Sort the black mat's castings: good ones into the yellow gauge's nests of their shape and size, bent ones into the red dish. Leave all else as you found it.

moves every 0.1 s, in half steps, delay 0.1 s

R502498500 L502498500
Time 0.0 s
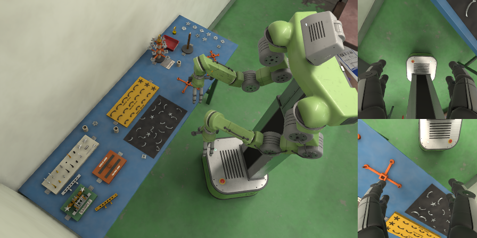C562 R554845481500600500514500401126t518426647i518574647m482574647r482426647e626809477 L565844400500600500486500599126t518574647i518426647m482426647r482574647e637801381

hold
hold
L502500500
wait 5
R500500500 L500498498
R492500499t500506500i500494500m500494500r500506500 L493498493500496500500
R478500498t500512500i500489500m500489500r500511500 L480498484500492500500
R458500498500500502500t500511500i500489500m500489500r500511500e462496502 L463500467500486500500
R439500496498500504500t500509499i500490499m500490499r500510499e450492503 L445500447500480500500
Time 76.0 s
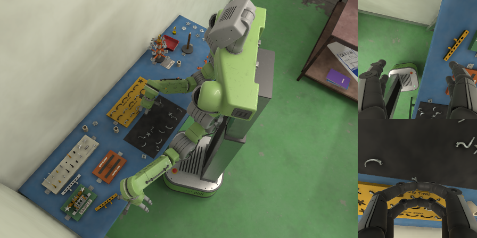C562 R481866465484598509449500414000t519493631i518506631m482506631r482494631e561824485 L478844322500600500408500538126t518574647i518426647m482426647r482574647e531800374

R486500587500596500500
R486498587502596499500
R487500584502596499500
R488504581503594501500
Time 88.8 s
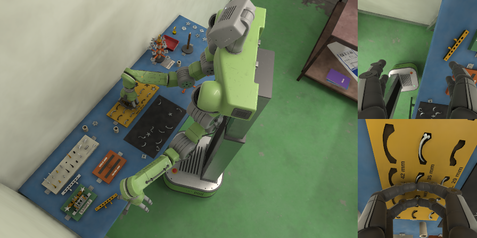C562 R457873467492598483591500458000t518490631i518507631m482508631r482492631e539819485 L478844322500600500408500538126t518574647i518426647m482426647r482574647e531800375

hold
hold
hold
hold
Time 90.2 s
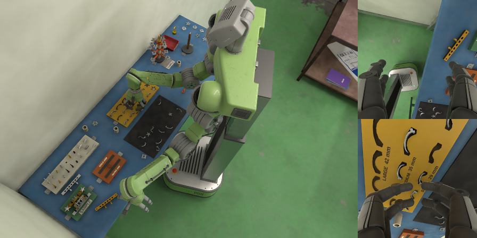C562 R473867458499598481600501498014t518485631i518515631m482515631r482486631e548819484 L478844322500600500408500538126t518574647i518426647m482426647r482574647e531800374

R619498438499408498500
R619500438499406498500
R620502440499406498500
R617504444499406498500
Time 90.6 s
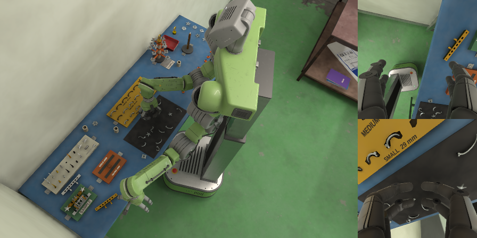C562 R497867446510598485581501559014t518485631i518515631m482515631r482486631e560819484 L478844322500600500408500538126t518574647i518426647m482426647r482574647e531800374

R611506449499412498500
R600506454499418498500
R583508460499432498500
R563508470499448498500
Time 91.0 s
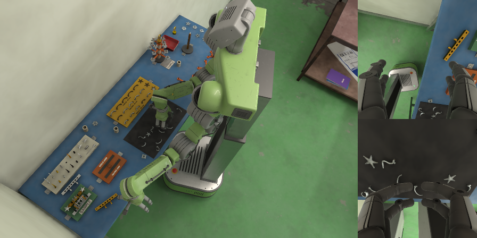C562 R517868436517598494536500593014t518485631i518515631m482515631r482486631e567817486 L478844322500600500408500538126t518574647i518426647m482426647r482574647e531800374

R542506482499466498500
R526504490499480498500
R512502497499490498500
hold
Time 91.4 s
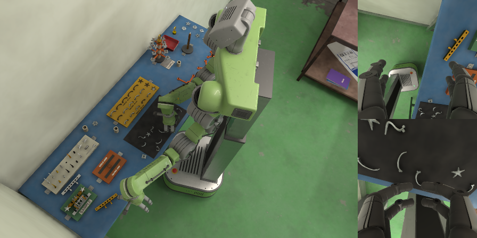C562 R523869433519598497518500598014t518485631i518515631m482515631r482486631e568817487 L478844322500600500408500538126t518574647i518426647m482426647r482574647e531800374

hold
hold
R501508502
R500518500500502500500
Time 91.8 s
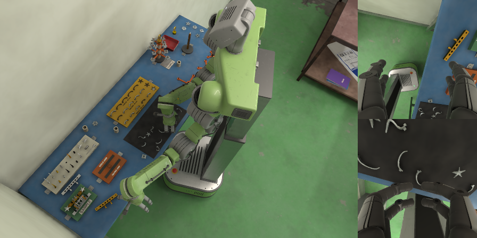C562 R523870433519598497518500598014t518485631i518515631m482515631r482486631e568817487 L478844322500600500408500538126t518574647i518426647m482426647r482574647e531800374

R500524500
R501524502
R501518502
R502512504t500504500i500496500m500497500r500503500
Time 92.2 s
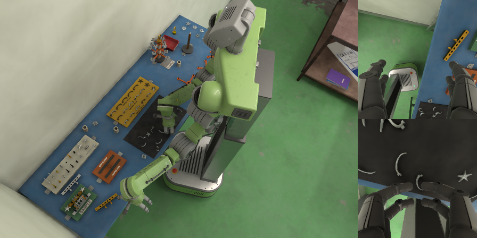C562 R523874433519598497519499598014t518485631i518515631m482515631r482486631e568819487 L478844322500600500408500538126t518574647i518426647m482426647r482574647e531800374

Rt500506500i500494500m500494500r500506500
hold
Rt500504499i500494499m500494499r500506499
Rt500504499i500494499m500494499r500506499
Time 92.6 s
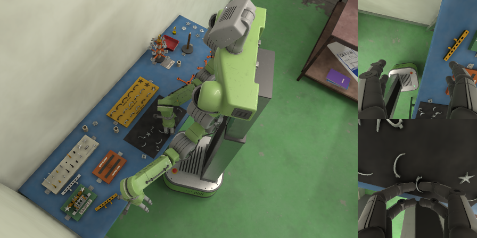C562 R523875433519598497519500598002t518491631i518509631m482509631r482491631e568819487 L478844322500600500408500538126t518574647i518426647m482426647r482574647e531800374

Rt500503500m500495500
Rt500503500i500497500r500503500
Rt500500499i500498499m500497499r500502499
Rt500503497i500493495m500493495r500507495
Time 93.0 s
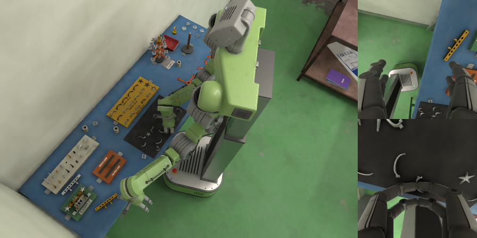C562 R523875433519598497519500598000t518493631i518506631m482507632r482494631e568819487 L478844322500600500408500538126t518574647i518426647m482426647r482574647e531800374

R503494501t500506495i500488492m500488492r500512492
R501486502498502501500t501508495i500487492m500487491r500513491
R493474508498510501500r500513492
R480466518500520500500
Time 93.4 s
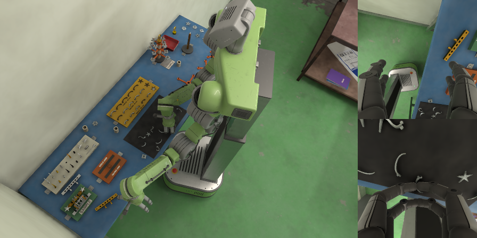C562 R522872434519598495522500598000t519492630i518506631m482506630r482495630e568818487 L478844322500600500408500538126t518574647i518426647m482426647r482574647e531800374

R459466535500538500500r500512493
R439472549500558500500
R420482565500576500500
R409490573503584501500
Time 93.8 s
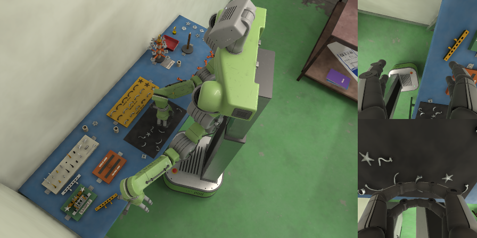C562 R513867441517598490550501587000t519492631i518506631m482506630r482495630e568817487 L478844322500600500408500538126t518574647i518426647m482426647r482574647e531800374

R402496578503588501500
R400500582501590502500
R398500583501590502500
R399500584500590500500
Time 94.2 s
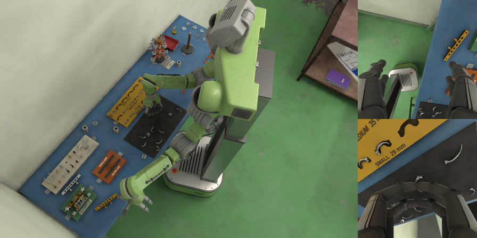C562 R492866457508598482591500541000t519492631i518506631m482506630r482495630e562819486 L477844322500600500408500538126t518574647i518426647m482426647r482574647e531800374

R398500587502590499500
R398504587503588501500
R403506584503584501500
R412510580501578502500
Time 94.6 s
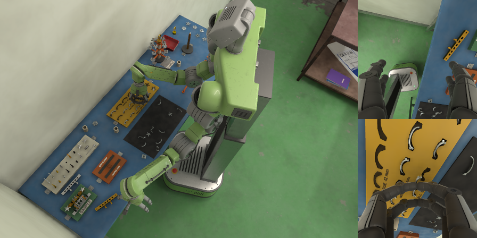C562 R468867476496598481596499472000t519492631i518506631m482506630r482495630e547820488 L477844322500600500408500538126t518574647i518426647m482426647r482574647e531800374

R427510566502566504500
R443510552502552504500
R464508535501534502500
R479506521501520502500
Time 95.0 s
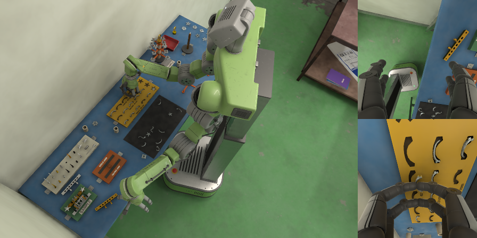C562 R455869487489598484579499439000t519492631i518506631m482506630r482495630e539819491 L477844322500600500408500538126t518574647i518426647m482426647r482574647e531800375

hold
R499500503t499508495i501487492
Ri501487492
Ri501487492
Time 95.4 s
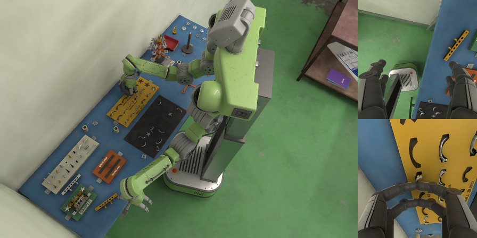C562 R454870489488598485577500436000t518492631i518505631m482506630r482495630e538819491 L478844322500600500408500538126t518574647i518426647m482426647r482574647e531800375

Ri502487492
R502504499i502487491
R502510499500498500500i502487491
R502512499i502487491
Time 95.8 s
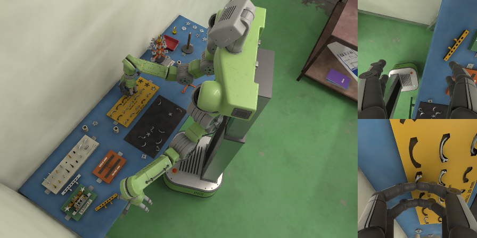C562 R454871488488598485577500436000t518492631i518505631m482506630r482495630e538819491 L478844322500600500408500538126t518574647i518426647m482426647r482574647e531800374

R503512501i502487491
R503508501i502487491
R503506501t500507496i501490494m500490495r500510495
Rt500502499i500496498m500496498r500504498
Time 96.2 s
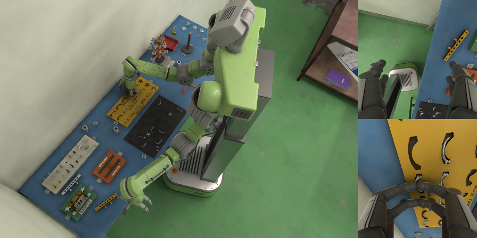C562 R454873488488598485577500436000t518492631i518505631m482506630r482495630e538819491 L478844322500600500408500538126t518574647i518426647m482426647r482574647e531800374

Rt500499500i500501500m500501500r500499500
Rt500498500
Rt500494500i500508500m500506500r500494500
Rt500494500i500509500m500508500r500492500
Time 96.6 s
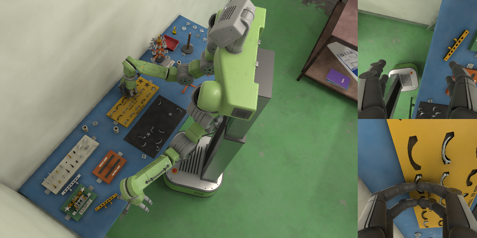C562 R454873488488598485577500436000t518491631i518506631m482507631r482493631e539820491 L478844322500600500408500538126t518574647i518426647m482426647r482574647e531800374

Ri500508499
Ri500504499
hold
Rr500499500
hold
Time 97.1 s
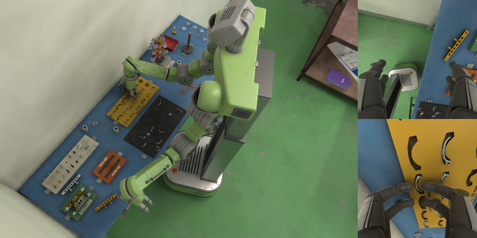C562 R454873488488598485577500436014t518485631i518515630m482515631r482485631e539820491 L478844322500600500408500538126t518574647i518426647m482426647r482574647e531800374

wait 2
R501494502t500496500i500504500m500504500r500495500
R503488501
R513480496500504500500
R528474489502510499500r500499500
R550474476502522499500
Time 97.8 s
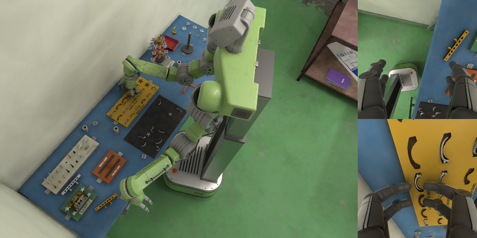C562 R456871488488598486576500435021t518481631i518519630m482519631r482481631e541820491 L477844322500600500408500538126t518574647i518426647m482426647r482574647e531800374

R571478463503530496500
R593488453504538494500
R605494447504544494500
R612500446504548494500
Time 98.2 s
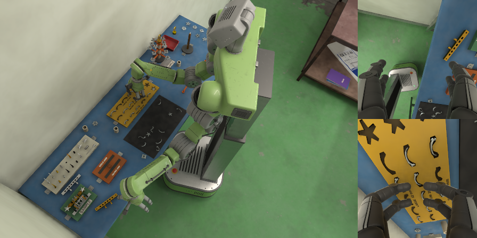C562 R468867481487599490563501422022t518481631i518519630m482519631r482481631e552822488 L478844322500600500408500538126t518574647i518426647m482426647r482574647e531800374

R612502446501548493500
R614504445500546491500
R614508445500546491500
R607510451501544493500
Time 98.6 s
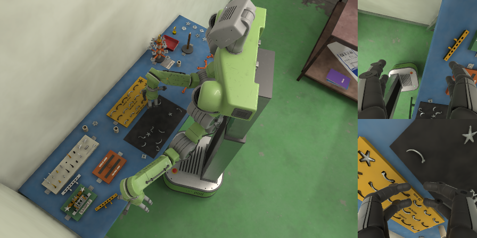C562 R493867469489599497530500404022t518481631i518519630m482519631r482481631e574824490 L478844322500600500408500538126t518574647i518426647m482426647r482574647e531800374

R600512454501542493500
R584512462499534494500
R566512471497526495500
R544510481498516496500
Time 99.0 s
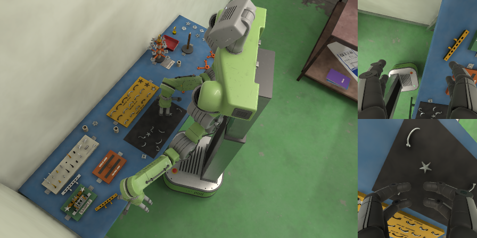C562 R512869460492600500503501400022t518481631i518519630m482519631r482481631e584824496 L478844322500600500408500538126t518574647i518426647m482426647r482574647e531800374

R526508490498510496500
R512504497
hold
R502500499500500500500
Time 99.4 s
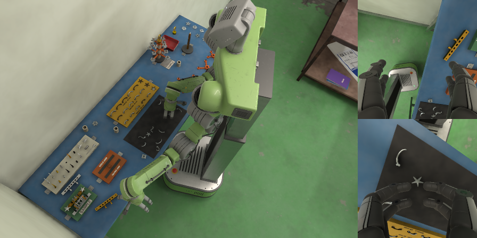C562 R517871458494600500496500400022t518481631i518519630m482519631r482481631e585824497 L478844322500600500408500538126t518574647i518426647m482426647r482574647e531800374

hold
hold
R501508502
R500518500
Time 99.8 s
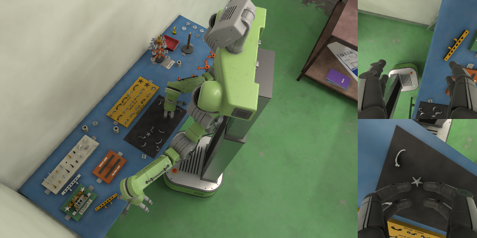C562 R517871458494600500496500400022t518481631i518519630m482519631r482481631e585824497 L478844322500600500408500538126t518574647i518426647m482426647r482574647e531800374

R500522500
R500522500
R501518502
R501512502t500504500i500497500m500497500r500503500
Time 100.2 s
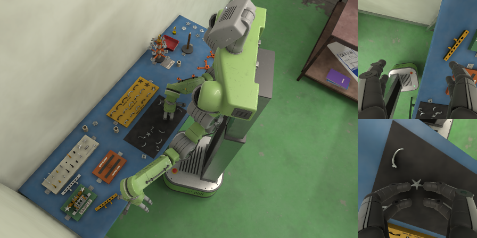C562 R516875457494600500496500400022t518481631i518519630m482519631r482481631e585825498 L478844322500600500408500538126t518574647i518426647m482426647r482574647e531800374

R501506502t500506500i500495500m500494500r500505500
Rr500505500
R503500501t500503500i500495500m500494499r500505500
Rt500502500i500495500m500494499r500505500
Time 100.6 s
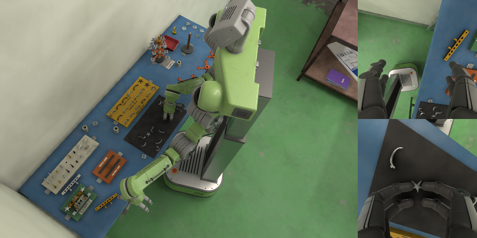C562 R516876458494600500496500400013t518486631i518515630m482514631r482485631e585825498 L478844322500600500408500538126t518574647i518426647m482426647r482574647e531800374

Rt500503500i500495500m500495500r500505500
Rt500503500i500495500m500495500r500505500
Rt500499500i500500499m500495500r500505500
Rr500505500
